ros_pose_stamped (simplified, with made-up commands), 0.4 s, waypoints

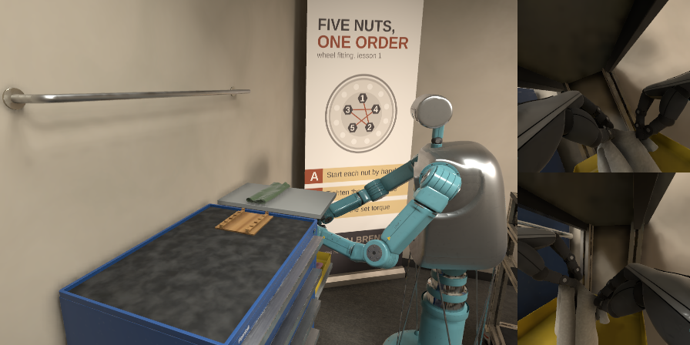R 682 8 738, 24 70 -67, 94 1 34, 0, tips 11 48 122, 21 47 124, 4 57 127. L 679 70 775, 52 -42 -74, -82 0 -57, 0, tips 17 -40 125, 22 -54 126, 4 -51 126. Base. Camera 181 1424 1439, 40 -88 -24, -91 -42 -1
right_pose: {position: {x: 0.6816, y: 0.0085, z: 0.7376}, orientation: {x: -0.595, y: -0.693, z: -0.378, w: 0.151}}
right_gripper: {position: 0.0000}
right_thumb: {thumb_x: 0.0115, thumb_y: 0.0483, thumb_z: 0.1222}
right_index: {index_x: 0.0207, index_y: 0.0472, index_z: 0.1236}
right_middle: {middle_x: 0.0040, middle_y: 0.0569, middle_z: 0.1271}
left_pose: {position: {x: 0.6792, y: 0.0705, z: 0.7746}, orientation: {x: -0.615, y: 0.703, z: -0.352, w: 0.062}}
left_gripper: {position: 0.0000}
left_thumb: {thumb_x: 0.0174, thumb_y: -0.0401, thumb_z: 0.1247}
left_index: {index_x: 0.0222, index_y: -0.0541, index_z: 0.1262}
left_middle: {middle_x: 0.0041, middle_y: -0.0512, middle_z: 0.1255}
base: {forward: 0.0000, left: 0.0000, turn_left: 0.000}

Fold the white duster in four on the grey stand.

right_pose: {position: {x: 0.6816, y: 0.0085, z: 0.7396}, orientation: {x: -0.596, y: -0.698, z: -0.375, w: 0.131}}
right_thumb: {thumb_x: 0.0166, thumb_y: 0.0549, thumb_z: 0.1200}
right_index: {index_x: 0.0203, index_y: 0.0444, index_z: 0.1224}
right_middle: {middle_x: 0.0047, middle_y: 0.0488, middle_z: 0.1236}
left_pose: {position: {x: 0.6787, y: 0.0713, z: 0.7747}, orientation: {x: -0.615, y: 0.703, z: -0.352, w: 0.062}}
left_thumb: {thumb_x: 0.0166, thumb_y: -0.0547, thumb_z: 0.1195}
left_index: {index_x: 0.0206, index_y: -0.0433, index_z: 0.1220}
left_middle: {middle_x: 0.0044, middle_y: -0.0467, middle_z: 0.1233}
base: {forward: 0.0003, left: -0.0003, turn_left: 0.000}
